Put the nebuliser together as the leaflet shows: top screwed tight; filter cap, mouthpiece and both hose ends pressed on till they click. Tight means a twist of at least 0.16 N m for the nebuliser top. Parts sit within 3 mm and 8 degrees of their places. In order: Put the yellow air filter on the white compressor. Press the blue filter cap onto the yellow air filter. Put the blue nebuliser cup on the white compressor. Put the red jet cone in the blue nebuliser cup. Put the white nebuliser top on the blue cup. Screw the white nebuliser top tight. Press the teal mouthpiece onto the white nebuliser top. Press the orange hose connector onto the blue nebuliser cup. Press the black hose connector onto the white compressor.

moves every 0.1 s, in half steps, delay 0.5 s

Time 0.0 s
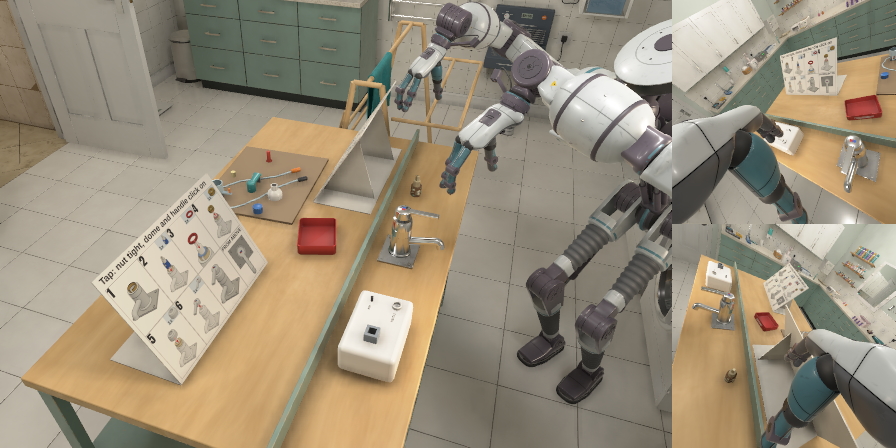C538 R568681628499600500416499445119t521486652i530630654m506630655e660666724 L580667498501600500584499554119t522514652i530370654m506370654e676638427

hold
R500496500e506484500 L500496500e494510500
R502484501e519452501 L502484501e485522500
R502470501e527424502 L502468501e477524504
R502456501e525412501 L502456501e475516507
R500446500499500502500e522412500 L502446501499500502500e478506511
R500448500e515424500 L500448500e482498512
R500450500e511432500 L499450502e484490513
R500452500e511434500 L497450501e486484514
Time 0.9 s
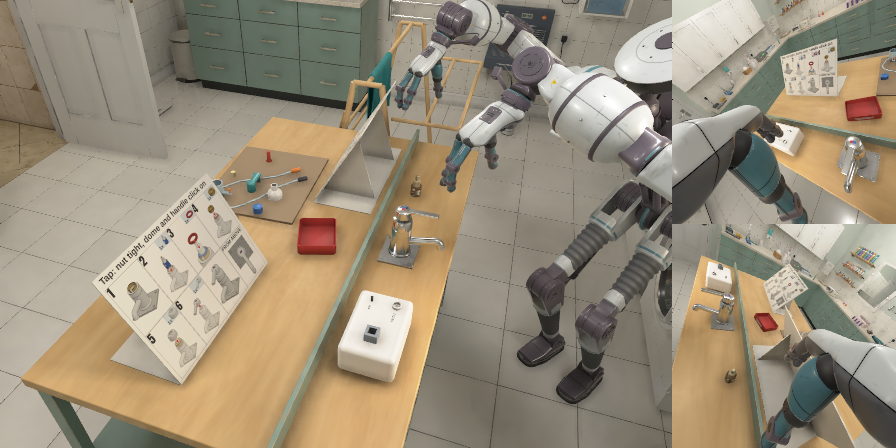C538 R568679628499600500416500445119t521486652i530630654m506630655e662662724 L580665498500600500584499554119t522514652i530370654m506370654e675640427

R499456502e509440499 L500456500e489484511
R500462500e506448500 L500462500e492484510
R500460500e506450502 L502462501e492482510
R500456500e506444500 L500458500e491480512
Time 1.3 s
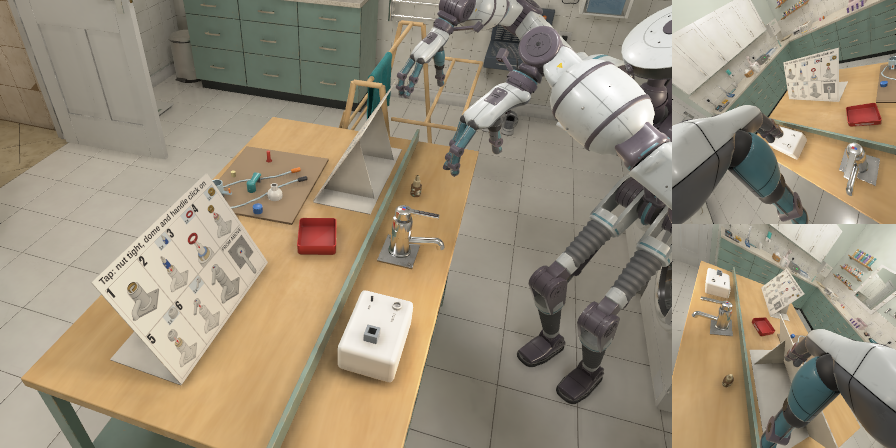C538 R569668628498600500416499445119t521486652i530630654m506630655e665645724 L580654498499600500584500554119t522514652i530370654m506370654e671642428

R500458500e506446500 L500458500e491482512
R500464500e504452501 L500464500e491486512
R500462500e504448501 L498462499e490488513
R498462499e506440502 L498462499e490490515
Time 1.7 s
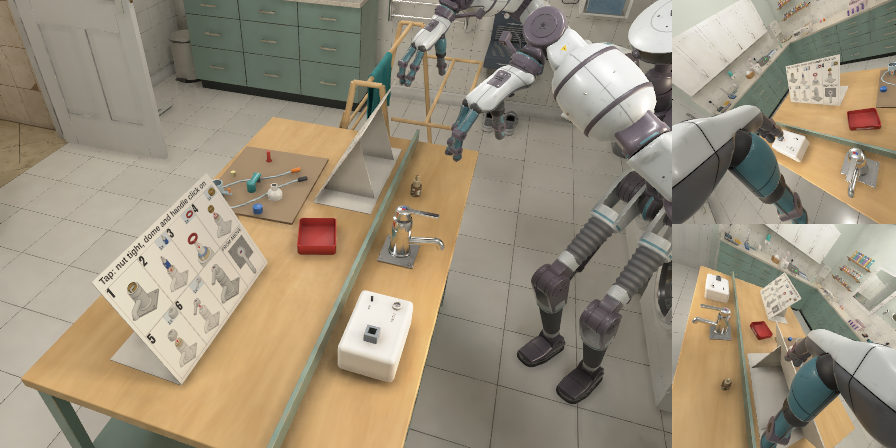C538 R569659628498600500416499445119t521486652i530630654m506630655e667633724 L580645498500600500584500554119t522514652i530370654m506370654e669639430

R498470499e506438500 L498474499e491496516
R498486499501500498500e504452500 L498490499499500497500e490510513
Re505474498 L498502499e493514512
hold
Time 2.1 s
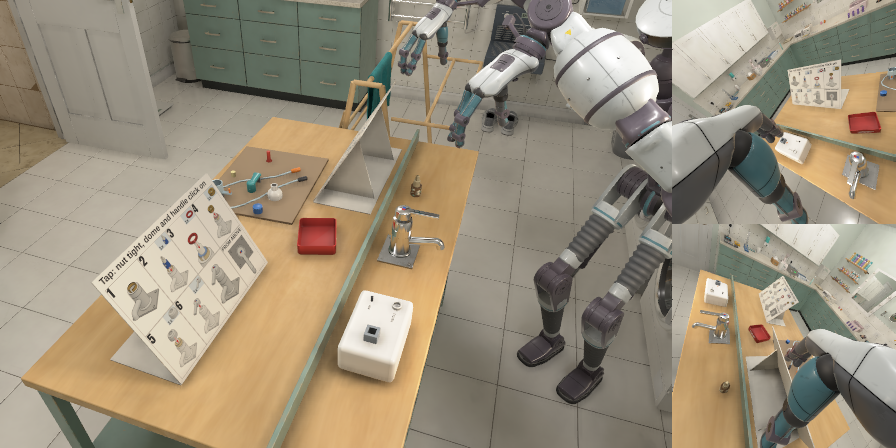C538 R569651628498600500416499445119t521486652i530630654m506630655e668622724 L580636498500600500584500554119t522514652i530370654m506370654e667635433

L500500500500500500500
hold
R502498501 L502496501
B503499501
